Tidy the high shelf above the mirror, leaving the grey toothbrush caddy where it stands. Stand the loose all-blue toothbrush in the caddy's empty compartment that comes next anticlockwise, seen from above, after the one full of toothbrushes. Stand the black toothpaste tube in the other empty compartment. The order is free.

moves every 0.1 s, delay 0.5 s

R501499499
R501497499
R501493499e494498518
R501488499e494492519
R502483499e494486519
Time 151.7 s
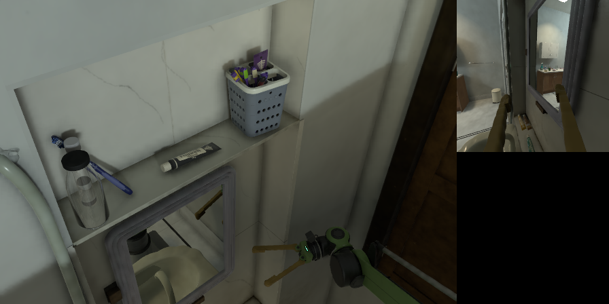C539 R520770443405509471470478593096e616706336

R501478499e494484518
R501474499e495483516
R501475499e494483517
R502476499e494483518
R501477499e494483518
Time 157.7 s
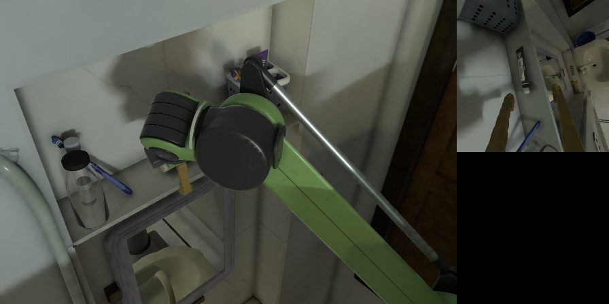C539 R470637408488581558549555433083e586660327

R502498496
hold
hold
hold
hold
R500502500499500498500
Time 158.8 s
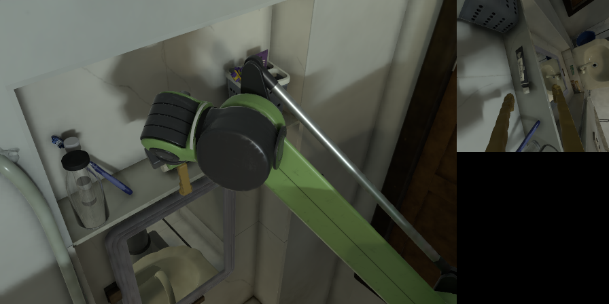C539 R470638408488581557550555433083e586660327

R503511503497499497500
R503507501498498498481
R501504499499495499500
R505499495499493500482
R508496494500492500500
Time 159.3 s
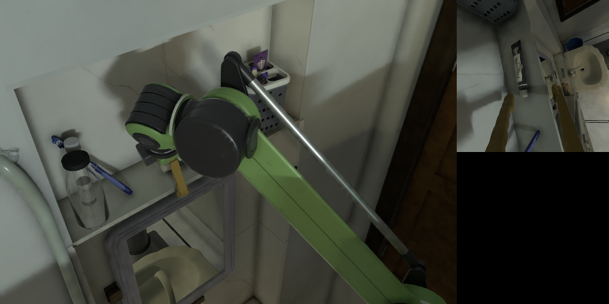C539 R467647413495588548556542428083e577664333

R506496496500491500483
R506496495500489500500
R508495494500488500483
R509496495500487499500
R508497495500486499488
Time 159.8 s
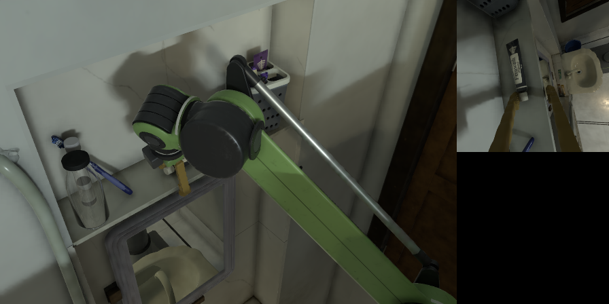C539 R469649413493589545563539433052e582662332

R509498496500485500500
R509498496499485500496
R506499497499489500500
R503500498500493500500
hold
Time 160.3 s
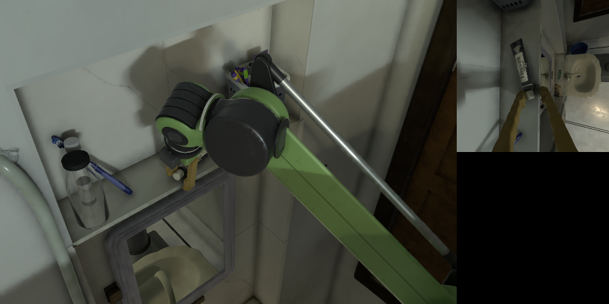C539 R472647412485589542576538448029e590659329

R503498497500499500500
hold
R501499499500500500485
hold
R501499498
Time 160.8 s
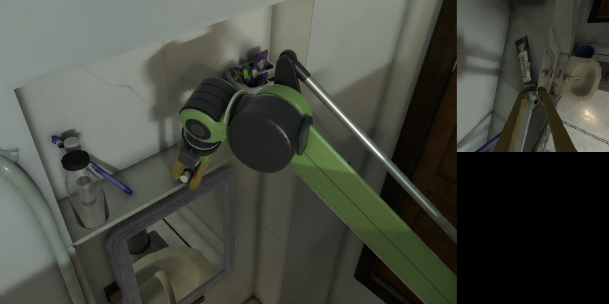C539 R475647411476589538585538464023e599657326

hold
hold
hold
hold
hold
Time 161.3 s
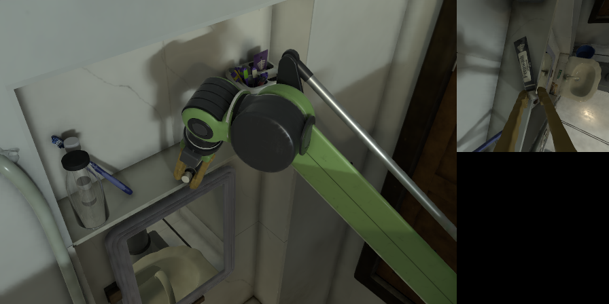C539 R475647411476590537586538464017e599657326

R502494497502500501500
R502489497504500503500
R503484496505502507500
R503480496505505510500
R502479497503508512500
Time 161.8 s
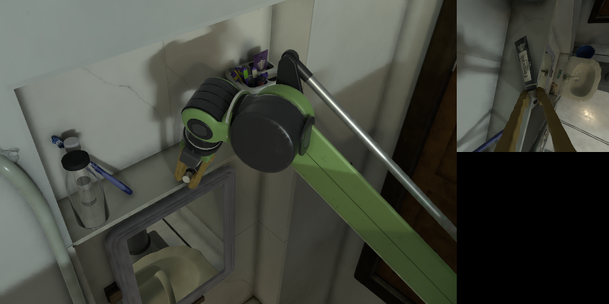C539 R475647411476590538586538464015e599657326

R500480499501511514500
R500481500499512515500
R501481500499512515500
R501481500499512515500
R500481499499512515500
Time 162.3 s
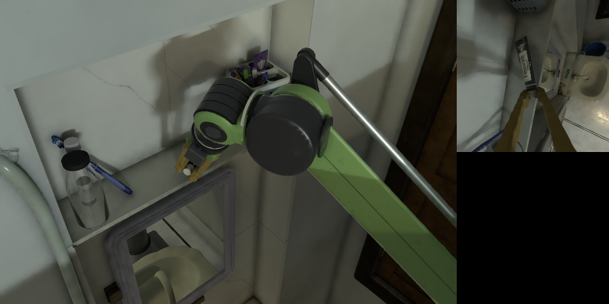C539 R476639410468583545577551462015e604656323

R501480499499513514500
R501480500500513514500
R500481501500512515500
R501480502499511515500
R502479504499510516500
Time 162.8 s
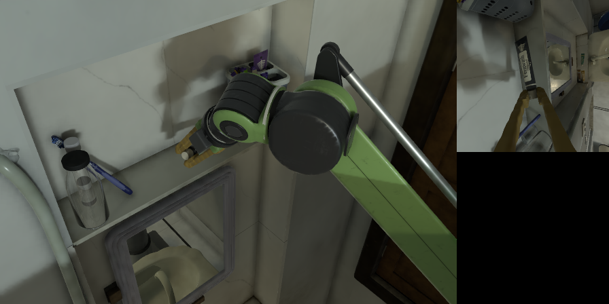C539 R476629411457574552549568445015e609655320

R501479507500510516500
R502478508501509517500
R502477510501508517500
R503477511500507518500
R502476512500507518500
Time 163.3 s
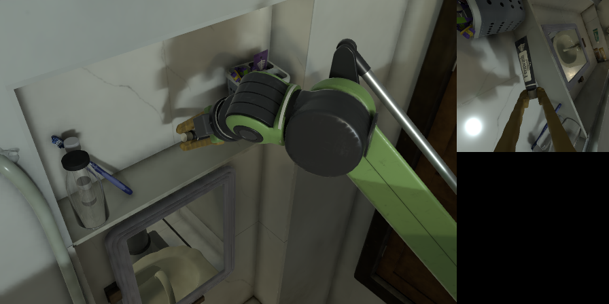C539 R476619413451562561515575436015e612655319

R502476512501507518500
R502476512501507518500
R503476512501508518500
R503476512501508518500
R502477512501507518500
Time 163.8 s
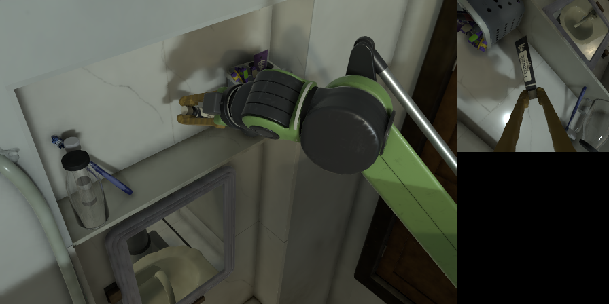C539 R476607420443545569481574436015e616655317

R503477512501507518500
R504476513501507518500
R505477513500508518500
R508479514499508517500
R513481515499507517500
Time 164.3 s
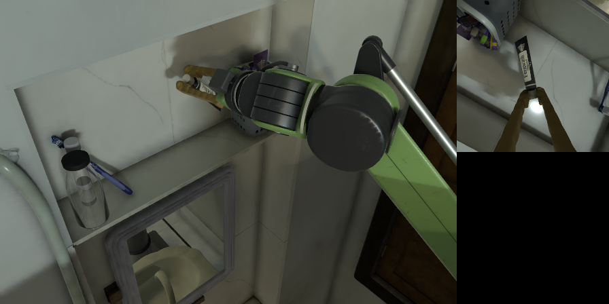C539 R477594428442525577449563441015e617654317

R519483517499507517500
R523486518498508517500
R527488519496508517500
R530489520496507516500
R532490520496507515500
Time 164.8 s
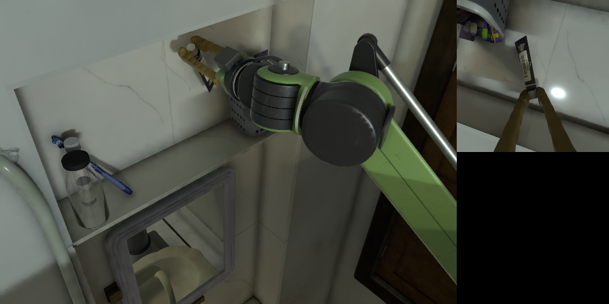C539 R481583437448508585424542450015e615655318

R531492519497507512500
R525495514498507504500
R519497508499506497500
R510498503499503496500
R503499499500501498500
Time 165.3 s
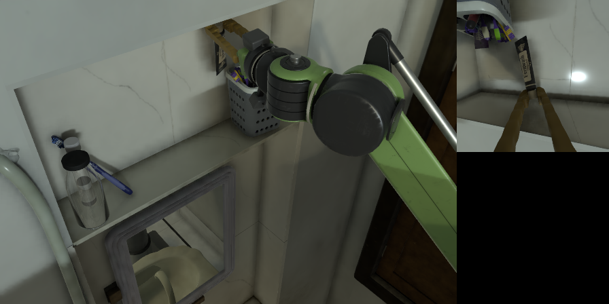C539 R495577448458499591410513459015e617654317

R501499498
hold
hold
hold
R501501501498500500500
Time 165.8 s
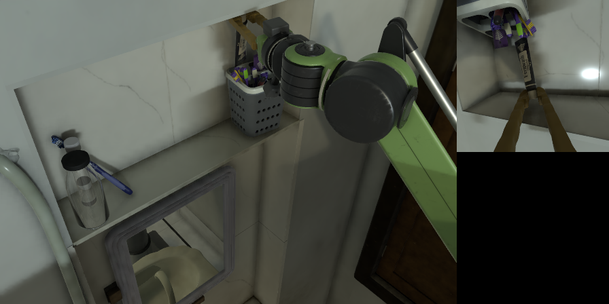C539 R503576453465501594407512465015e616655318

R502503505495500501500
R502507511490500501500
R502511515487501501500
R502515517486501501500
R503519516486501502500
R504523513488501502500
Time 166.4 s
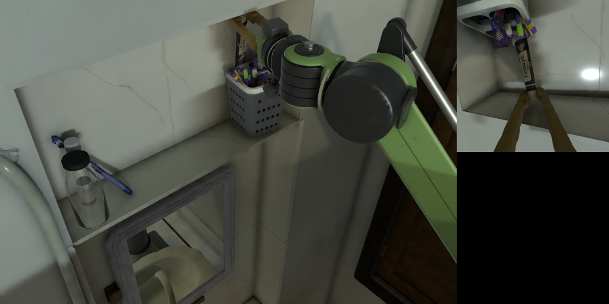C539 R503576453465502594407512465015e616655319

R503527509489501502500
R502530505491500500500
R501530502493499498500
R500526499495499496500
R499521497496500495500
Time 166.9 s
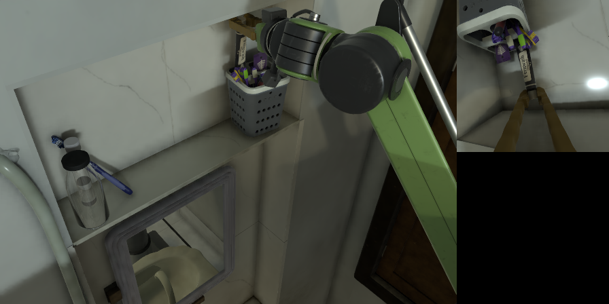C539 R504585463466524591406500465015e605656330

R499515497496500495500
R500509497497499497512
hold
hold
hold
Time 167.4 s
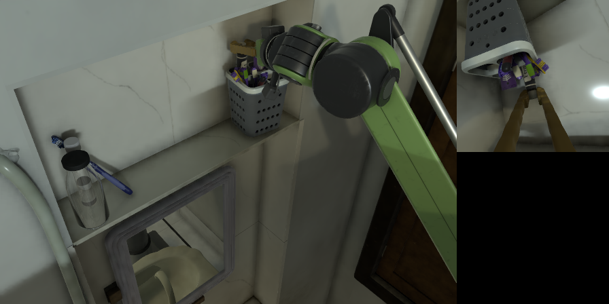C539 R504600466466535587407497464015e609656327

hold
hold
hold
hold
hold
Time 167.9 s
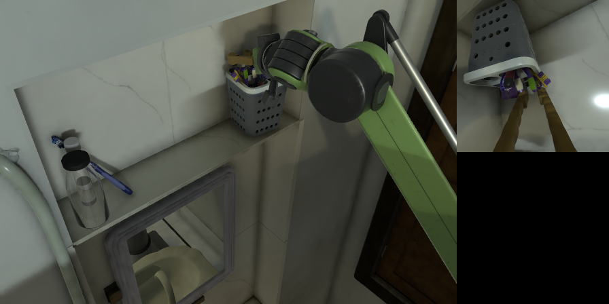C539 R503605465467540585407500464027e609656327

R501499498
hold
hold
R501499499500498500500
R501500501499495500497
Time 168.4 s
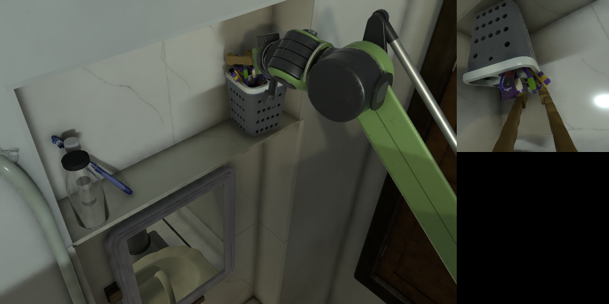C539 R503605465467540585407500464027e609656327

R501501503498492500500
R500502504498491500500
R500502503499490500500
R500501502499491500500
R501499501499494500500
R500499501
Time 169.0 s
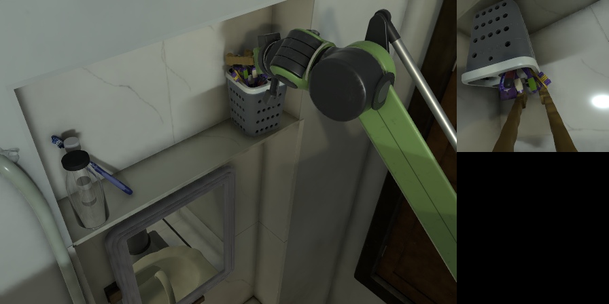C539 R503605466464541584408500461027e609656327

R500499499500499500500
hold
hold
R501499499500500500484
hold
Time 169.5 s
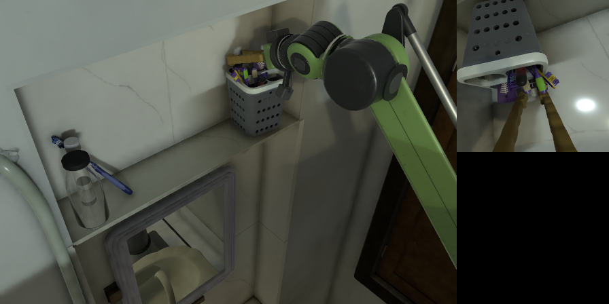C539 R503607468451543576416499446024e610656329

hold
hold
hold
hold
hold
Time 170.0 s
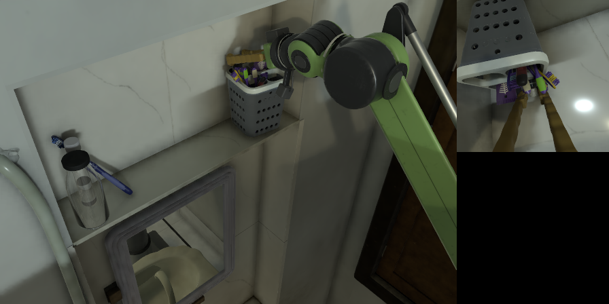C539 R503607468451543575416499446024e610656329

hold
R502497498
R502496497501501500500
R502495497502503500500
R502492496503505500500
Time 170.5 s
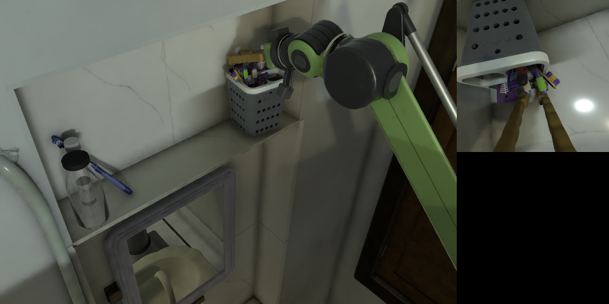C539 R503607468451543575416499446017e610656329

R502491496505507501500
R502492496507507502500
R502494495507506502500
R503496495507506502500
R502499497507506503500
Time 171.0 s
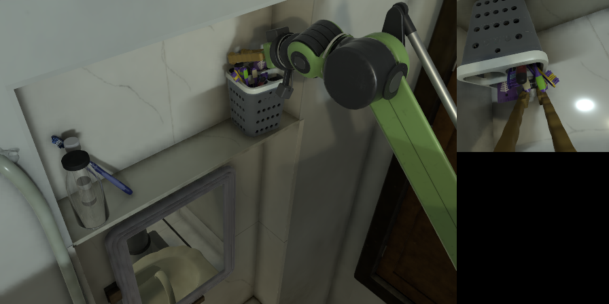C539 R503606468453542578414500448016e610656328

R502501496506505502500
R502501496504503501510
hold
hold
hold
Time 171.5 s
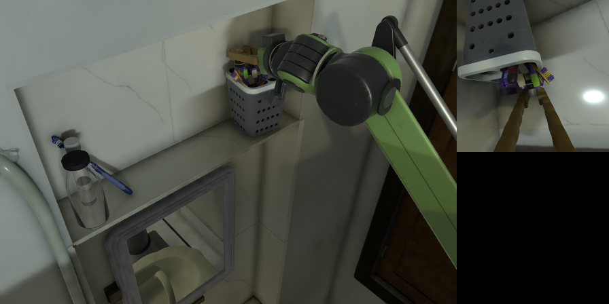C539 R503603467462531587409502459016e615655321

hold
hold
hold
hold
R503496494
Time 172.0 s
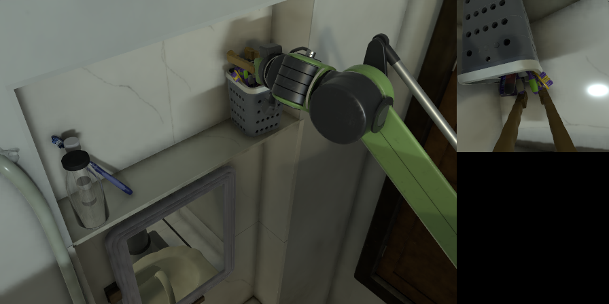C539 R504604466465526590407503463027e617655319

R504493490
R504487484502499499500
R502481480505498497503
R494478478508496494500
R485480477508494492500
R475494473503491490500
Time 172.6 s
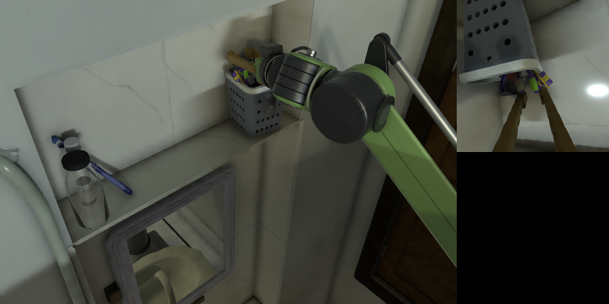C539 R504603464465526590407503463027e617655319

R469508468497489490500
R465515464493488490500
R463519463491488490500
R463521463490487489500
R464521461490487489500
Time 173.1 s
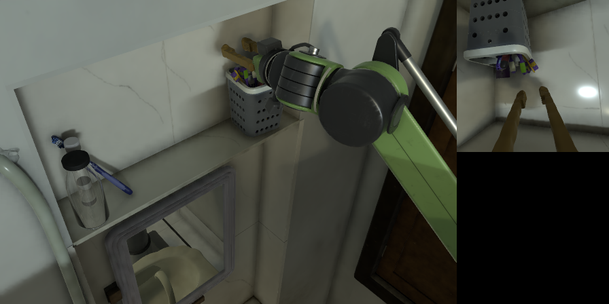C539 R498595453459522588412518455030e617654318

R464520461490487490500
R463521461489487490500
R464521462489486490500
R465522462490485490500
R468522462491484492500
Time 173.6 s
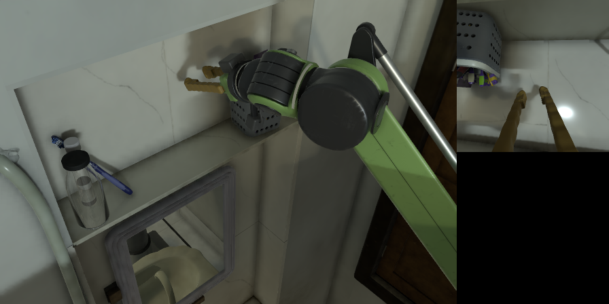C539 R478605434448544573429525434030e609655322

R471523462492484493500
R474522463492483495500
R476521466493483496500
R483516475495487497500
R490510483496491498500
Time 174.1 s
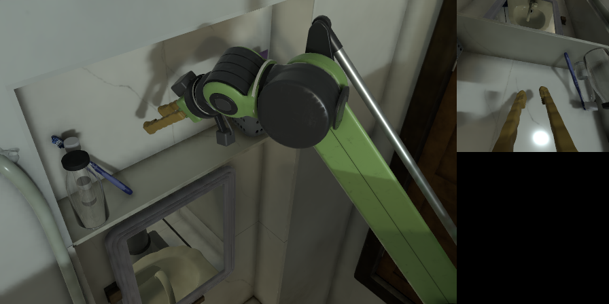C539 R459617414442565549453523415030e593659329

R496504490
R499501497499498500500
hold
hold
R498503499
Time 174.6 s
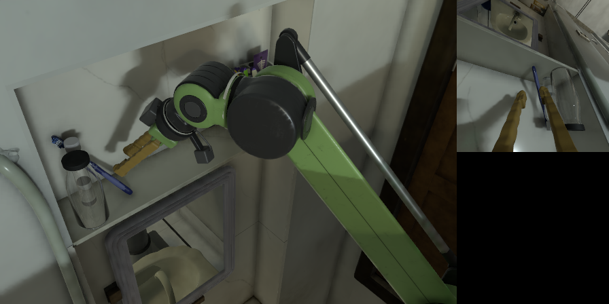C539 R447627399438573527478516404030e588660330

R495507500
R490512502499501499500
R486515504
R486516504500500499500
R490513503
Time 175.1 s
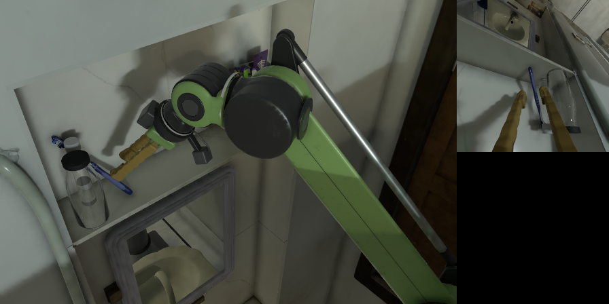C539 R446629399437574525480515403030e589660330

R494508501
R496505500
R499501499
hold
R501499498
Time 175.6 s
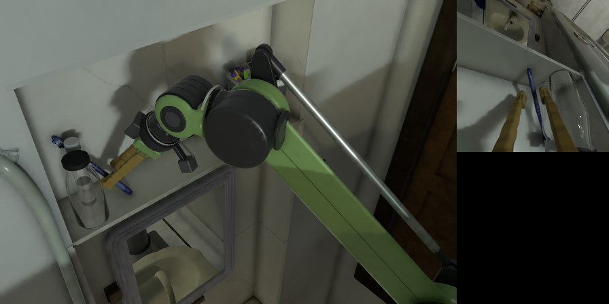C539 R440637402438575525479515403030e587660331

R500499498500500500470
hold
hold
hold
hold
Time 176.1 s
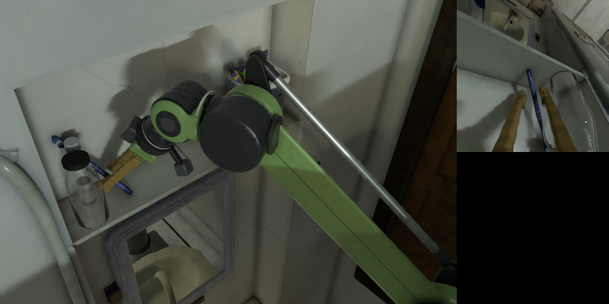C539 R438638402438575525479515403030e587660331

hold
hold
hold
hold
hold
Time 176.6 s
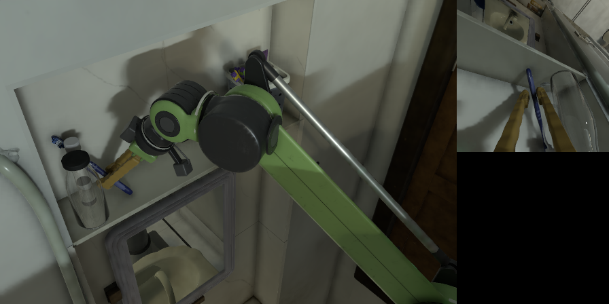C539 R438638402438575525479515403012e587660331

R503498500500502502500
R505498501500505504500
R508496504500508506500
R510494506501511509500
R512493508501513510500
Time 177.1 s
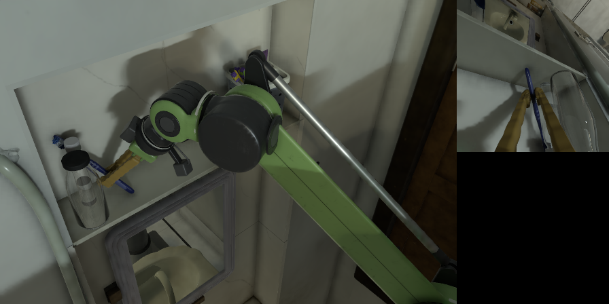C539 R438638402438575525479515403007e587660331

R515493509501514511500
R516495512500514511500
R519496515499514511500
R522496518498515511500
R522497519498514510500
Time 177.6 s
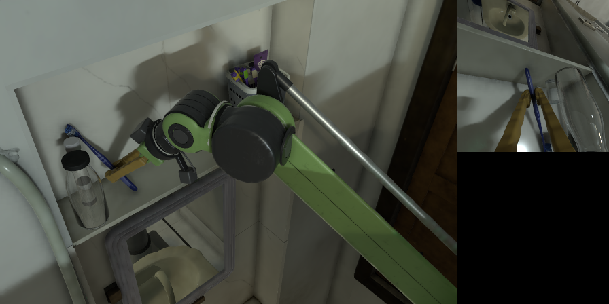C539 R442636406434566535462511408007e599657325

R519498517499512508500
R516500515500510505500
R512501510500507502500
R507501506500504500515
R504500503
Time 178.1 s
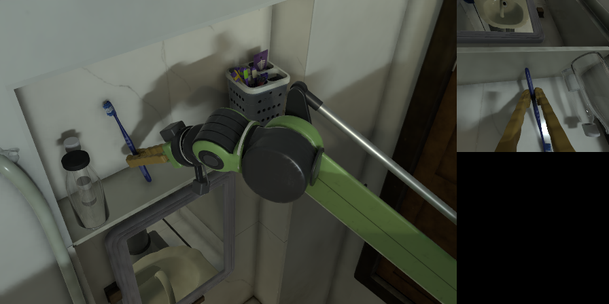C539 R452635415433553552438499421007e614655318

hold
hold
hold
hold
hold
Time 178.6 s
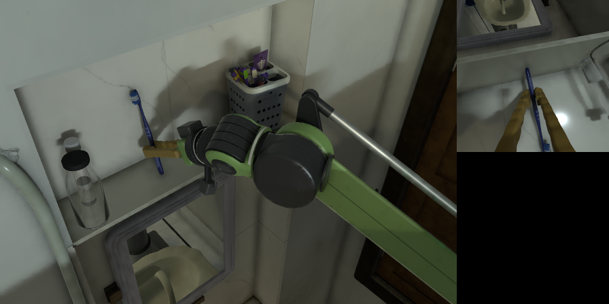C539 R457635421437551559430496428007e617654317

R500496499
R499491500500500499500
R498484501499500498500
R496478503498500498500
R495475504498500498500
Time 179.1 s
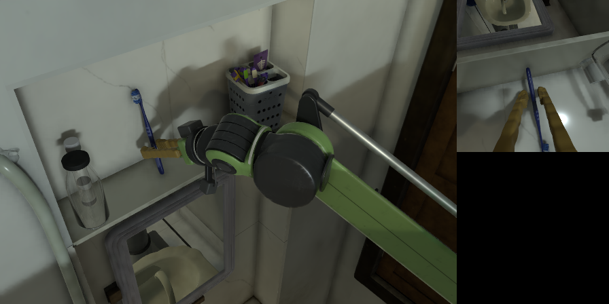C539 R458635421437551559430496428022e617654317

R495473505498500498500
R495473504498500498500
R496476504
R497482502499500499500
R500488500
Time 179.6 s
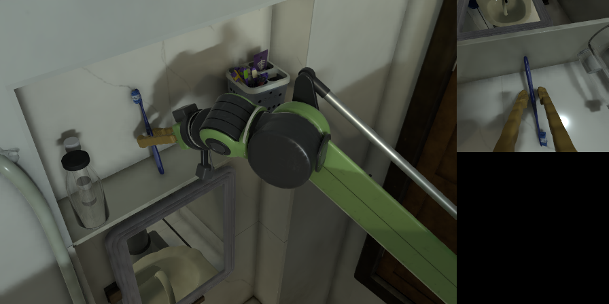C539 R456627424439554557430496428022e606656323

hold
R501498498
hold
R500499499500500500478
hold
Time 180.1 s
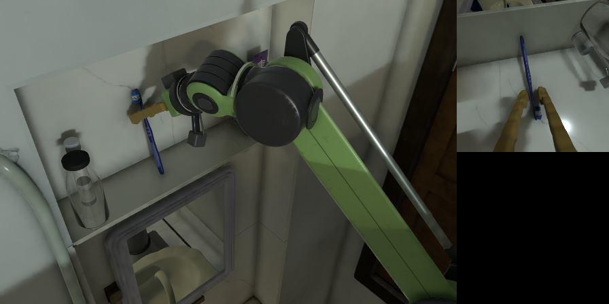C539 R453616426440559555430496428022e588660333

hold
hold
hold
hold
hold
